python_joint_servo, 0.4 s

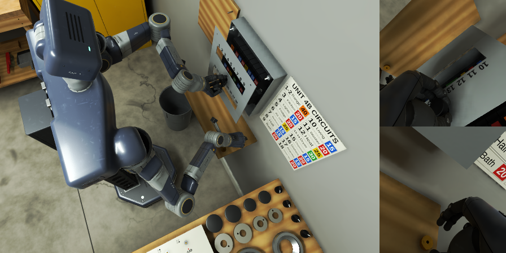R joints 63 40 -95 91 2 -56 56, 550 -237 924, 17 -4 -99, 97 -20 17, 39, tips 15 20 124, 24 74 126, 6 74 125, -10 40 67, -22 39 59. L joints 8 85 -89 101 32 -92 -91, 549 -16 1207, 100 -3 -1, 1 0 100, 11, tips 15 -36 122, 23 -61 124, 4 -63 124, -10 -42 56, -21 -38 55. Torso joints 717. Base. Camera 141 -443 1989, 20 34 -92, 90 -44 3
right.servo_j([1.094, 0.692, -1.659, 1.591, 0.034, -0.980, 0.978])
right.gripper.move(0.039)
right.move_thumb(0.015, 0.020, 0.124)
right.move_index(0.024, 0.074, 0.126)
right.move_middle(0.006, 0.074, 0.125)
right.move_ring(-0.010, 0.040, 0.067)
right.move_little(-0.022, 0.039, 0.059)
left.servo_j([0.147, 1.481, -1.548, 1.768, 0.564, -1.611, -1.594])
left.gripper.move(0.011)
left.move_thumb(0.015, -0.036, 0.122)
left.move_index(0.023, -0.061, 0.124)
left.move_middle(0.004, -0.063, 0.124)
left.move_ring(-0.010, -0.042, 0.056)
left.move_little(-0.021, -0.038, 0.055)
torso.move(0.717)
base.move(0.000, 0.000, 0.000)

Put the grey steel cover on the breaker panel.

right.servo_j([1.096, 0.691, -1.661, 1.592, 0.034, -0.980, 0.978])
right.gripper.move(0.040)
right.move_thumb(0.015, 0.019, 0.124)
right.move_ring(-0.010, 0.040, 0.066)
right.move_little(-0.021, 0.039, 0.060)
left.servo_j([0.151, 1.479, -1.543, 1.682, 0.564, -1.546, -1.642])
left.gripper.move(0.000)
left.move_thumb(0.018, -0.063, 0.110)
left.move_index(0.021, -0.047, 0.120)
left.move_middle(0.005, -0.047, 0.117)
left.move_ring(-0.011, -0.042, 0.056)
left.move_little(-0.020, -0.039, 0.054)
